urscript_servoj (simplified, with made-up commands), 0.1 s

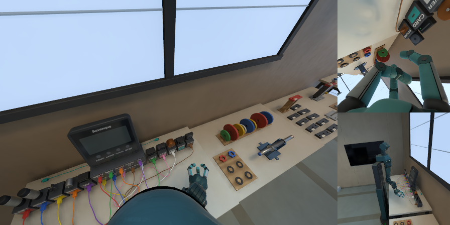R joints 53 -23 131 1 -83 -40, 322 -221 136, 80 -37 -48, 54 8 84, 37, tips 0 30 107, 22 13 153, -22 13 153. Torso joints 831. Base. Head -8 45. Camera 111 -12 848, 70 -10 -71, -14 -99 0
servoj([0.9326, -0.3942, 2.2808, 0.0094, -1.4434, -0.6918])
rq_move(191)
set_thumb([0.000, 0.030, 0.107])
set_index([0.022, 0.013, 0.153])
set_middle([-0.022, 0.013, 0.153])
set_torso([0.831])
set_base([0.000, 0.000, 0.0000])
set_head([-0.1446, 0.7897])

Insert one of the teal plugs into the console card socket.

servoj([0.9367, -0.3958, 2.2821, 0.0121, -1.4425, -0.6959])
set_thumb([0.000, 0.029, 0.106])
set_index([0.022, 0.012, 0.153])
set_middle([-0.023, 0.013, 0.153])
set_base([0.010, 0.000, 0.0718])
